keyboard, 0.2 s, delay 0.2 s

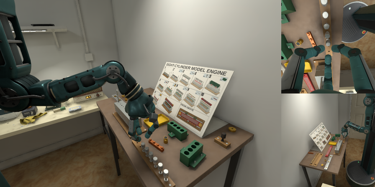R -18 308 377, -1 100 0, -100 -1 9, 21, tips 0 -19 152, 16 9 152, -16 9 152. Base. Camera 395, -3 37 93, 100 7 0

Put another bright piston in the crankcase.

> x1
